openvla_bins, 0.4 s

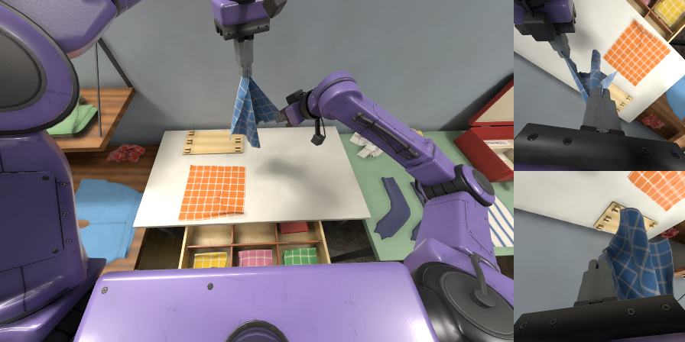R 71 -171 543, -47 -8 88, -75 57 -35, 2. L -28 -238 401, 0 53 85, -88 40 -25, 2. Base. Camera 751, 0 -53 -85

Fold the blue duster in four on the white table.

150 126 123 115 129 102 0 132 132 134 129 155 171 0 128 128 128
